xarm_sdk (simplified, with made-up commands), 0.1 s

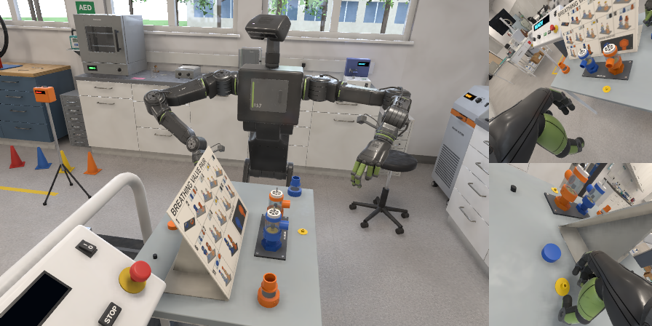R 429 -181 15, 1 -1 -100, 78 63 1, 24, tips 16 20 107, 16 74 108, 6 43 74, -10 40 66, -21 39 59. L 520 359 206, -1 0 -100, -78 62 1, 52, tips 15 -13 124, 24 -80 126, 6 -80 125, -10 -40 66, -22 -40 59. Base. Camera 1497 114 692, -89 -14 -43, -16 99 3
right.set_servo_cartesian([428.5, -180.5, 15.1, 179.7, 0.8, 128.8])
right.set_gripper_position(215)
right.move_thumb(16.0, 19.5, 106.7)
right.move_index(16.3, 74.3, 107.7)
right.move_middle(6.1, 43.3, 74.0)
right.move_ring(-10.1, 40.1, 65.6)
right.move_little(-21.3, 38.9, 59.1)
left.set_servo_cartesian([519.5, 359.5, 206.0, 179.6, 0.0, -128.5])
left.set_gripper_position(459)
left.move_thumb(14.9, -13.0, 124.3)
left.move_index(24.0, -80.1, 125.6)
left.move_middle(6.1, -79.8, 125.1)
left.move_ring(-9.8, -40.4, 65.9)
left.move_little(-21.6, -39.5, 59.3)
base.move(0.0, 0.0, 0.0)

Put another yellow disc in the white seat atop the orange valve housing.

right.set_servo_cartesian([427.3, -178.1, -0.5, 179.6, 0.9, 128.8])
right.set_gripper_position(197)
right.move_thumb(16.1, 20.2, 106.7)
right.move_index(16.3, 72.8, 107.2)
right.move_middle(6.1, 43.3, 74.1)
right.move_ring(-10.2, 40.0, 65.1)
right.move_little(-21.2, 38.9, 58.7)
left.set_servo_cartesian([519.3, 359.4, 206.1, 179.6, 0.0, -128.5])
left.move_thumb(15.2, -12.6, 124.3)
left.move_index(24.0, -79.4, 125.6)
left.move_middle(6.1, -80.4, 125.1)
left.move_ring(-9.8, -40.4, 66.1)
left.move_little(-21.1, -39.6, 58.7)
base.move(-0.1, -0.1, 0.0)
